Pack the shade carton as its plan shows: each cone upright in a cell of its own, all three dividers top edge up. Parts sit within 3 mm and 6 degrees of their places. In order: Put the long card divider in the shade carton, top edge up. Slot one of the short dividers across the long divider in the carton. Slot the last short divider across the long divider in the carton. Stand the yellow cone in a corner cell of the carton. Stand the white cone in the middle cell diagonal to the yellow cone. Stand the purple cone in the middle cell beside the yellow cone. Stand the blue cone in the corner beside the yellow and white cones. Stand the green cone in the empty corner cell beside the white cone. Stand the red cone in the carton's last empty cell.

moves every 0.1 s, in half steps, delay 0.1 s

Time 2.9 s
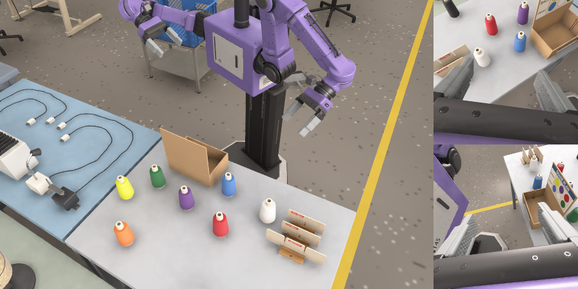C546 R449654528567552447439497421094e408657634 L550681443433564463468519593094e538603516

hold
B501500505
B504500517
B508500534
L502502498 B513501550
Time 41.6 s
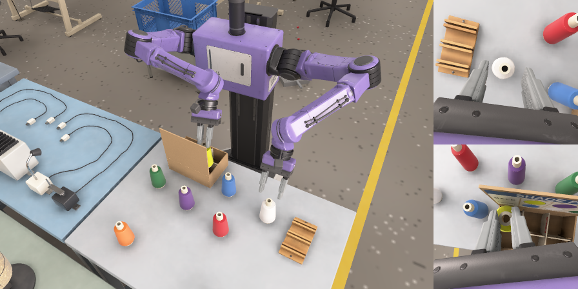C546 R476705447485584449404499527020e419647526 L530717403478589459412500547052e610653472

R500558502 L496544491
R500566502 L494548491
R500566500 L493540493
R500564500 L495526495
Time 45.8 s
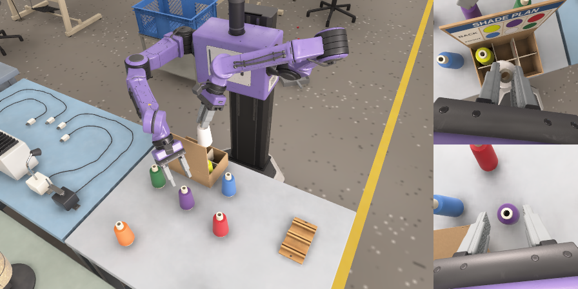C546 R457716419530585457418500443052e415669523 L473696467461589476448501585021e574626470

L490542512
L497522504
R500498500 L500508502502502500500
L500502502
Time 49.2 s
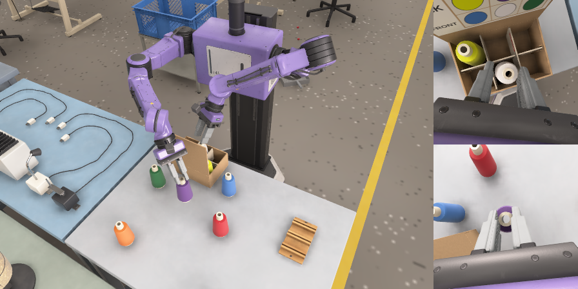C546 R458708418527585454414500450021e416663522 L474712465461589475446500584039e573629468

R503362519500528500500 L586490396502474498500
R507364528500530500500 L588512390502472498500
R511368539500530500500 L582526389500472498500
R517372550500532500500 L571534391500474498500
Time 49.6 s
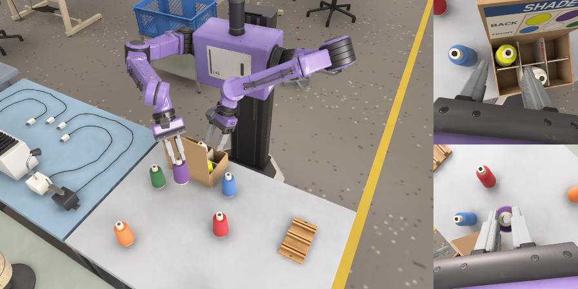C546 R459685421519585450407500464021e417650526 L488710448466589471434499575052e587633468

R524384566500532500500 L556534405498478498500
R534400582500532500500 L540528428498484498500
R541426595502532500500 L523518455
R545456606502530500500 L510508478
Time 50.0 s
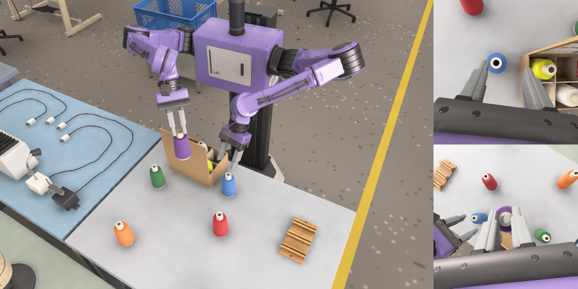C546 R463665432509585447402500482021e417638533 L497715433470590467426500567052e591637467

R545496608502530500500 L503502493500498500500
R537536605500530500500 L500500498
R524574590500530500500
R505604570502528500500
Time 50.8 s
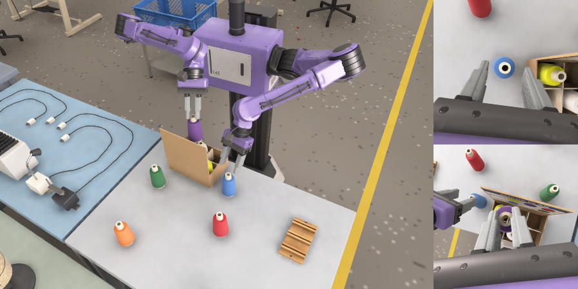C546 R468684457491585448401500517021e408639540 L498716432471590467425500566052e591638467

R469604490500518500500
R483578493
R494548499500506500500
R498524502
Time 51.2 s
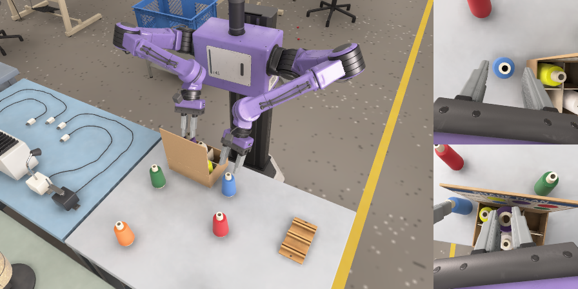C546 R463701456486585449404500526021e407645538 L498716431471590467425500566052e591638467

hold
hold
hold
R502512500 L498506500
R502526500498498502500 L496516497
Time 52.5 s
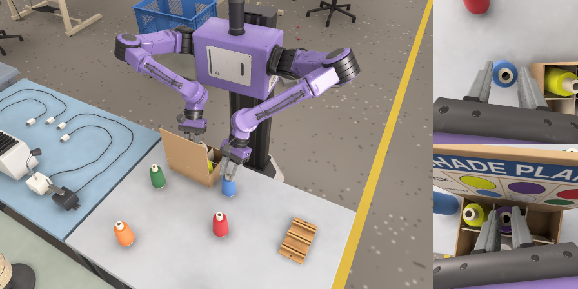C546 R463723456485585449404500527021e407654533 L496726430471590467425500566021e586640464

hold
hold
hold
R500500500
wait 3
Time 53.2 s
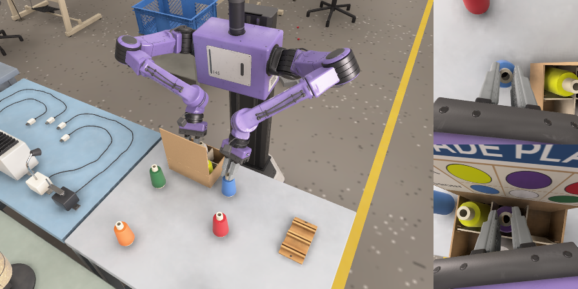C546 R463725456485585449404500527021e407655533 L496726430471590467425500566021e586640464

hold
R500500500500500500517
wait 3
R500492502 L500494502
R500480502 L500482502
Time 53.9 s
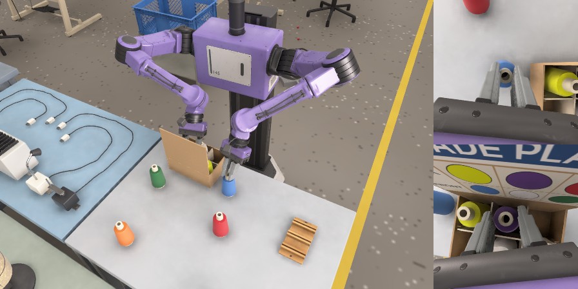C546 R463725456485585449404500527038e407655533 L496726430471590467425500566021e586640464

R500460502 L500462502500502500500
R499442506500496500500 L501438504
R490432522502490500500 L502416513500506500500
R473430548502480500500 L505398529498508500500
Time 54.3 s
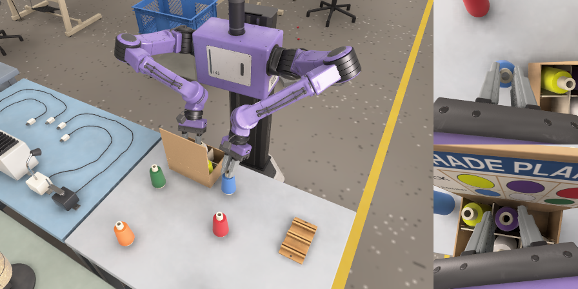C546 R463718456486585448403500526038e405651536 L496719430470590467425500566021e589637466

R448438572502472498514 L501392549498512500500
R427452586502466498500 L493394568498512500500
R407468584502462498500 L481408582500512498500
R391484571504458501500 L467426591500514498500
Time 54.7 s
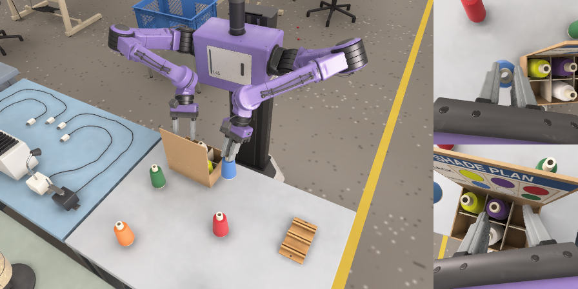C546 R454708467495585448400500510052e393650555 L496702438468589468430500571021e594633472

R379500547504456501500 L458454594500514498500
R373512517504454501500 L450482592500512500500
R379520482504456501500 L452514581502510500500
R392528447504456501500 L457540565502510500500
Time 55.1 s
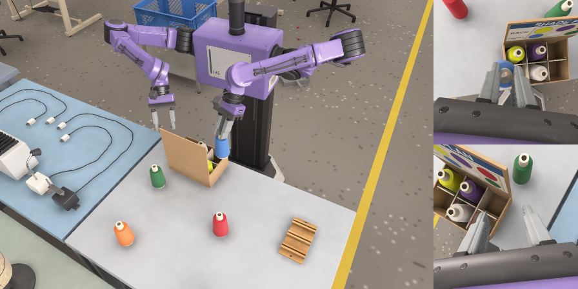C546 R434708475508586450401500484052e386658574 L489694454467589470435501576021e588627474

R420532418504458501500 L470550541
R452532397504458501500 L484548521
R490528390502462502500 L495534507
R524522391502464502500
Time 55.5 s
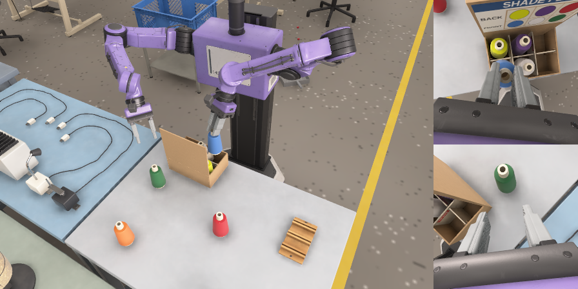C546 R421713462520587456408501461052e387660564 L484702461466590472437501578021e583627472

R544516406500470502500
R545510431500478502500
R534506460
R518502481498494502500
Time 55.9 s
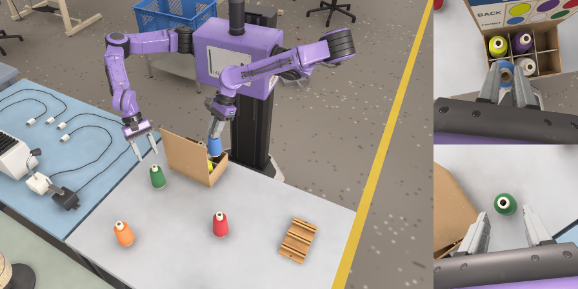C546 R427716447526588460416500446052e393661549 L484704461466590472438500578021e583627472

hold
hold
R502498500500500500500
hold
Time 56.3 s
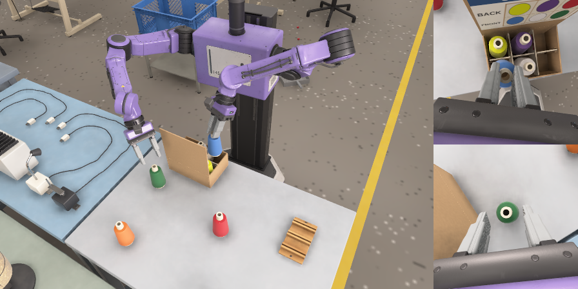C546 R428716445526588460417500445052e393661548 L484703461466590472438500578021e583627472

L500500500
R500500500
hold
R500504500 L500506500
R502510498 L502520500500502500500
R505524495 L502536500e489502496
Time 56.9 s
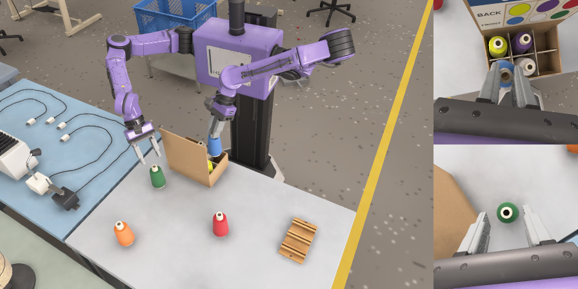C546 R428716445526588460417500445052e393661548 L484704461466590472438500578021e582627471

R506538491 L502552500
R506546489 L500562500
R506546491 L500568500
R505536495 L500566502
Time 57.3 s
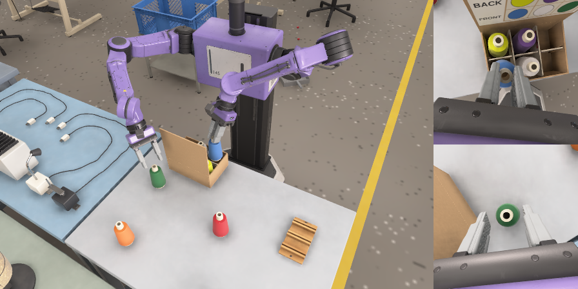C546 R429722444526588460417500445052e394664546 L484713461465590472438500579021e579629469

R503520496 L502562500
R502508498500500500460 L502552502
R500502500500500500460 L500538500
R500500500500500500460 L500524500
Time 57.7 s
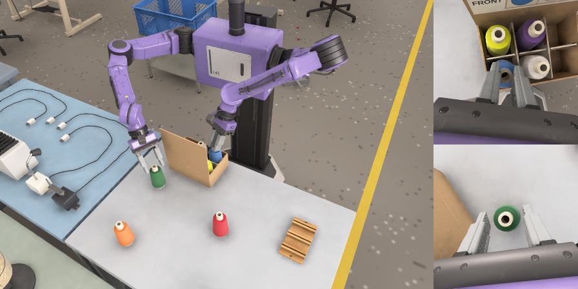C546 R430726443526588460417500445034e394665545 L485723461466590472438500579021e575631466

R500500500500500500479
hold
hold
hold
hold
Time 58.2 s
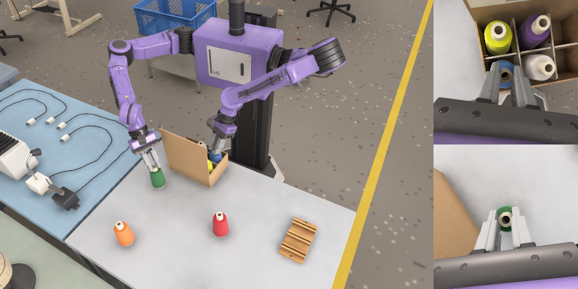C546 R430726443526588460417500445021e394665545 L484725461465590472438500579021e574632466

L500500500498500500517
hold
hold
hold
R500494500 L500492500
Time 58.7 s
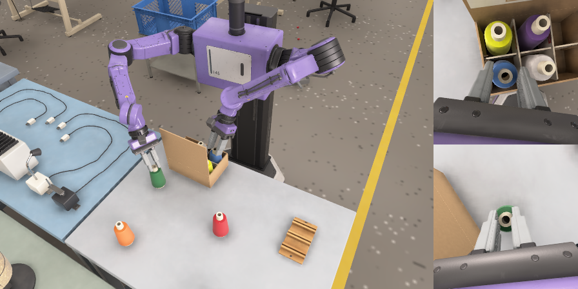C546 R430726443526588460417500445021e394665545 L484725461466590472438501579038e574631466

R500480500 L500478500
R498460502500502500500 L502458498
R491436504500504500500 L505438495500498502500
R478418518500510500500 L516426479500496502500
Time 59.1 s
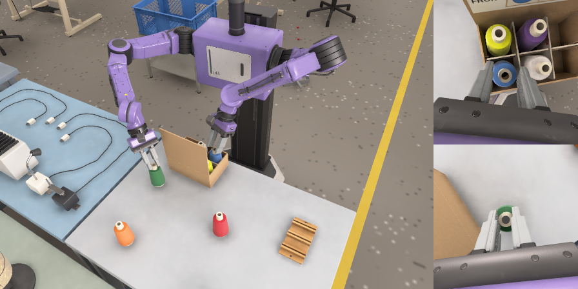C546 R429721443526588460416500446021e394663546 L485720460465589472438501579038e577630468

R465404536500516500500 L532426451500492502500
R456404563500522500500 L544438419500490502514
R458410586500524500500 L551456391497486504500
R475420603500526500500 L548478375497486504500
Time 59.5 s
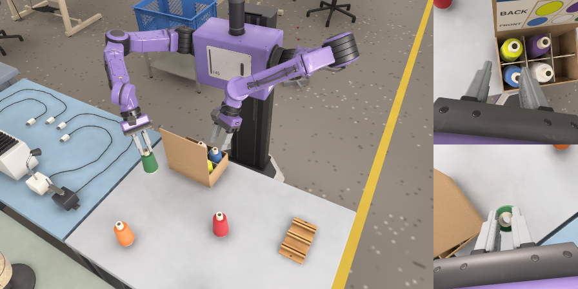C546 R423705452521588457411500455021e390656557 L491709449465589470434500575052e588631471

R497430615502528500500 L540494363495484503500
R527442615502528500500 L524510358495484503500
R558452606502530500500 L511520356495484503500
R587466589502530500500e498484542 L496528357495484503500
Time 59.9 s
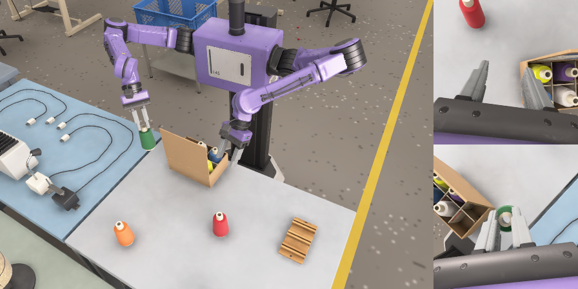C546 R424695468515588454405499468021e387653570 L496708429466588466429500570052e592635470

R610478567502530500500 L484530359495484503500
R625494541502528500500 L473530363495486503500
R631512518500526500500 L467528370495486503500
R619530504500524500500 L470524389495490503500
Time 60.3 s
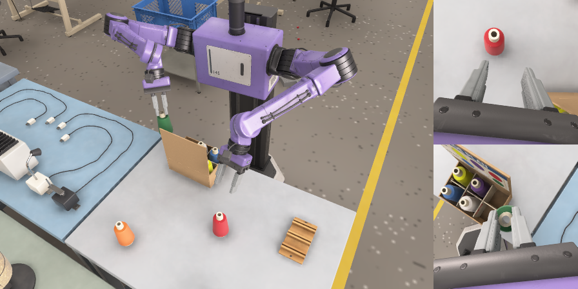C546 R444692479505588453401499487021e389647571 L492713403468586461422500563052e581640462

R596550496500520498500 L475516416496492501500
R564556494500516498500 L483510448
R533554496
R513540498
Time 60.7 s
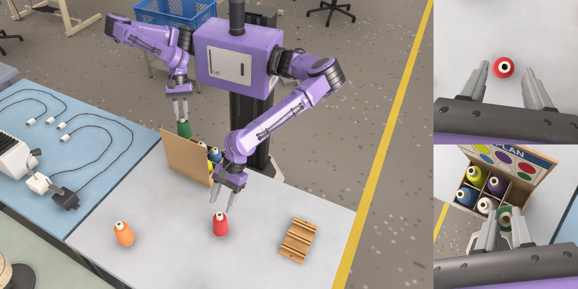C546 R458701478501588453400499497021e394644559 L489716392469586459420500560052e574644458

hold
hold
L500500500
hold
hold
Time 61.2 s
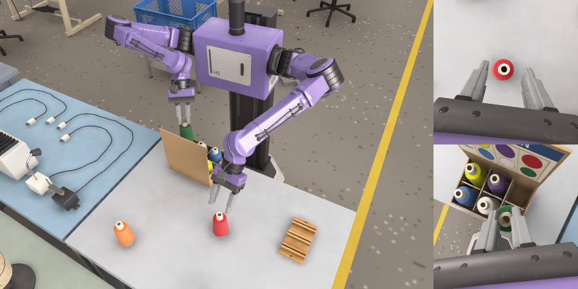C546 R458704478501588453400499497021e394645558 L489716392469585458420501560052e574644458

R500512502 L498506500
R500528500 L498516498
R502548500 L495532493502498502500
R502560500 L494544491
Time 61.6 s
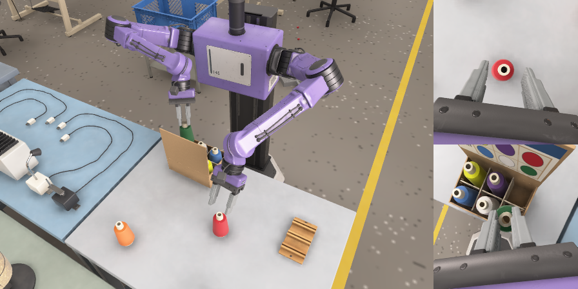C546 R458707478501588453400499498021e394646557 L489718391469585458420500560052e573645458

R502566500 L492548490
R500568502 L494542491500500500500
R500562502 L497526495
R500556502 L498514498500500500460
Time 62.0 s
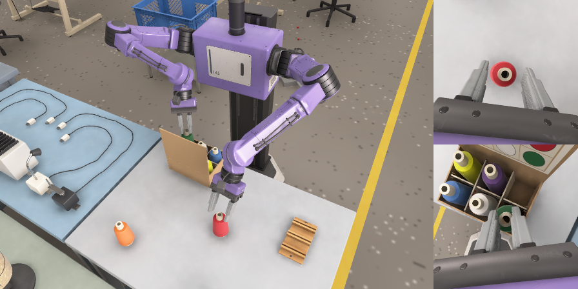C546 R458718478501588453400499497021e393651554 L488725390469586459420500560052e571649456

R500544500 L500504500500500500460
R500532500 L500502500500500500460
R500518500 L500500500500500500479
hold
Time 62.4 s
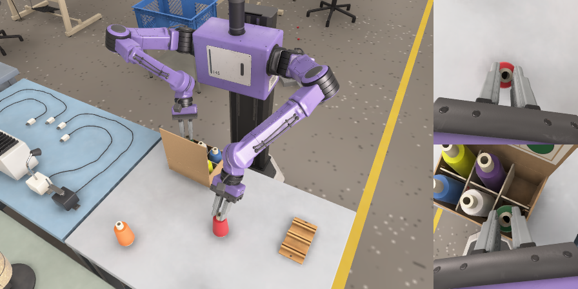C546 R458725478501588452400499497021e393653552 L488726390469586459420499560020e570649456

hold
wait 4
R500500500502500500517
hold
hold
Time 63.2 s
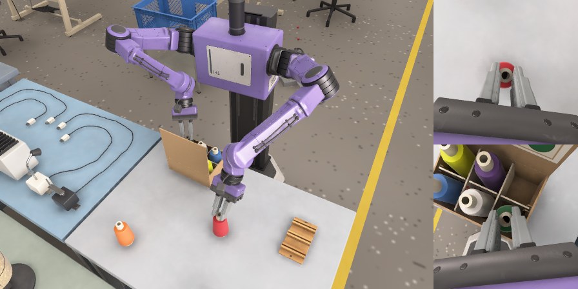C546 R458725478501588453400499497021e393653552 L488726390469586459420499559020e570649456

hold
hold
hold
R500494500 L500494500
R500484500 L500480500
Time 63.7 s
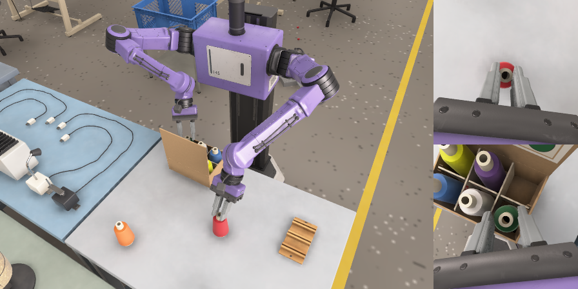C546 R458725478501588453400499497038e393653552 L488726390469586459420499559020e570649456

R498464502498502500500 L501458504
R496444501498504500500 L502434513500502500500e511466516
R483428505498510500500 L506416532e526454525
R460418507498516502500 L515410562500504500500
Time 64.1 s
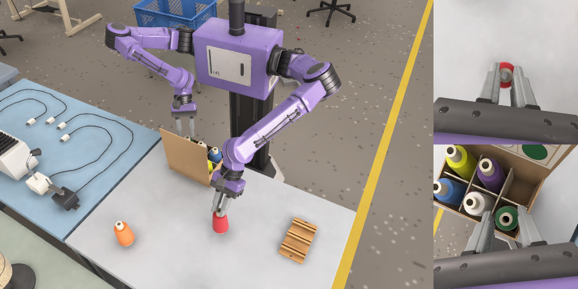C546 R457717478500588452400499499038e393650555 L488717391468586459420499560020e572644458

R431422512496524501522 L522414588500506500500
R405432517494528501500 L529424609500508500500
R388446520494532499500 L529434619500508500500
R376460522494534501500 L527442627500508498500
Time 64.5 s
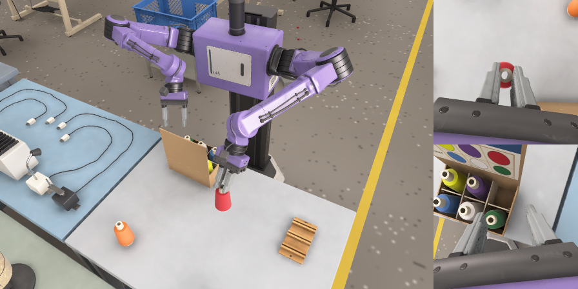C546 R444705480492586450401500514060e390648568 L492703407467585459422500563020e584636465

R376472520496534501500 L521448630500508498500
R382480521496530501500 L512452630502508498500
R401486516498524502500 L500456632502508500500
R426490513498518502500 L486456632502508500500
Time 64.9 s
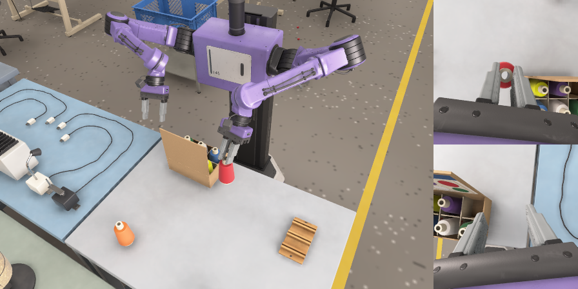C546 R426701483485585450405500530060e387650578 L495696426465585461425500566020e591633471

R454496508 L464460628500508500500
L443464620500510498500
L421474609500510498500
L401480595502510500500e407450509
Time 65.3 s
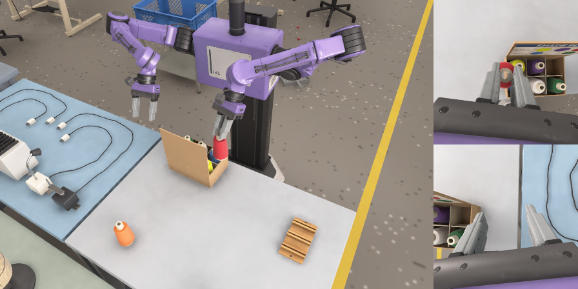C546 R418700485481585450407500536060e386653584 L487688449464585462429501570020e589625476

L385492580502508500500e389458504
L374502564502508502500e376468501
L368516551500508502500
L367530538500508502500
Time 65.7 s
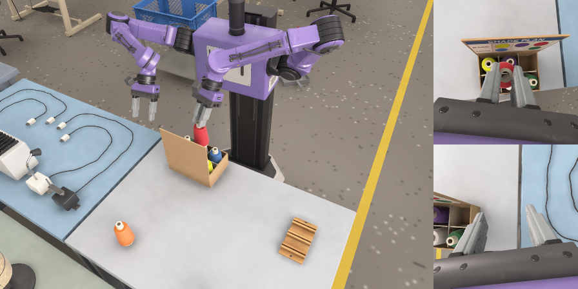C546 R418700485481585450407500536060e386653584 L467688460462586464432500573020e569619477

L381548529502508502500
L403564519502508502500
L435570510
L465562504
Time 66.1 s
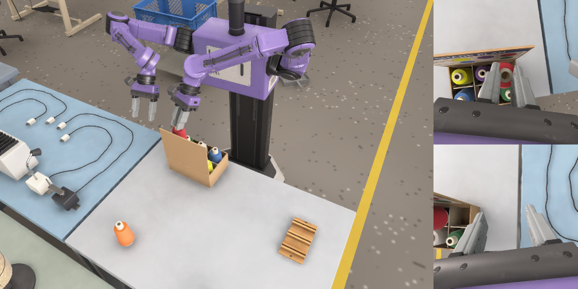C546 R418701485481585450407500536060e386653584 L450697464461586466434500575020e551622475

L486544501
hold
hold
hold
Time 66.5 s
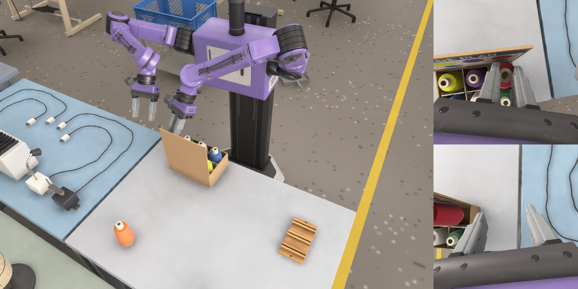C546 R418700485481585450407500536060e386653584 L448703464460585467435499576020e547624474

hold
L500514502
L502528502
L502548502
L502558502
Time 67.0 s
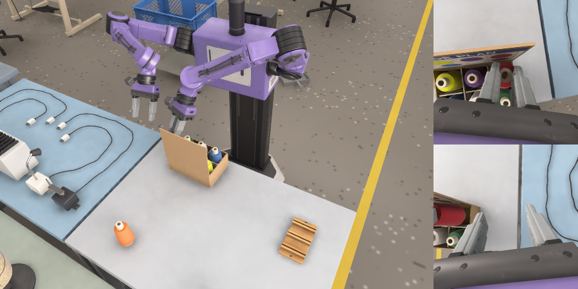C546 R418700485481585450407500536060e386653584 L448706465460585467435499576020e546625474

L500566502500502498500
L500568502e471516495
L500566500
L500558500
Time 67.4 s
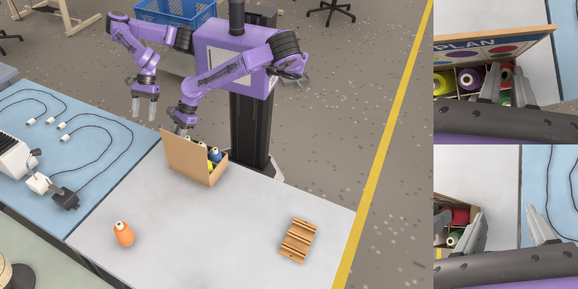C546 R418700485481585450407500536060e386653584 L448716465461586467435500576020e543627473

L502546500
L502532500
L502518500
hold
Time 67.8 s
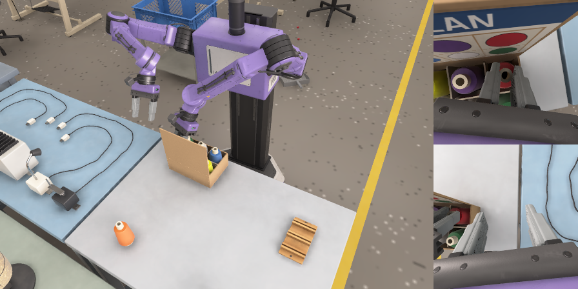C546 R418701485481585450407500536060e386653584 L448724465461586467436500576020e539630472

hold
hold
L500500500500500500518
hold
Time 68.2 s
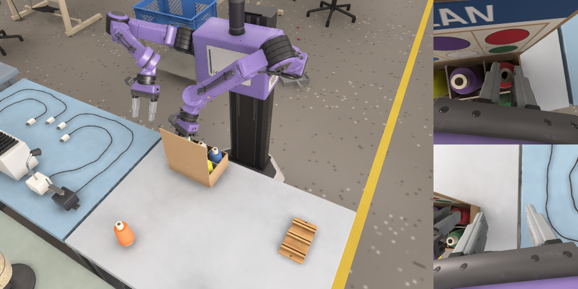C546 R418700485481585450407500536060e386653584 L448725465461586467435500576029e539630472

hold
hold
L500492500
L500480500
L502458500500498500500
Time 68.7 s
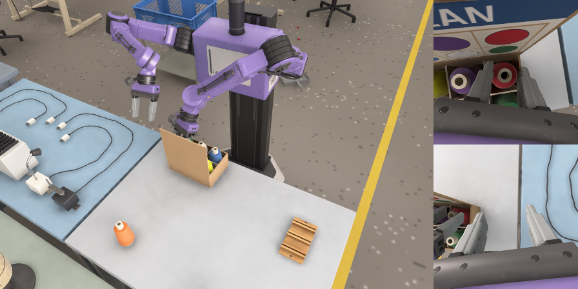C546 R418700485481585450407500536060e386653584 L448724465461586467435500576038e539630472

L508440499500496500500
L527426495500494500500
L557420488500490500500
L590426478500486500522
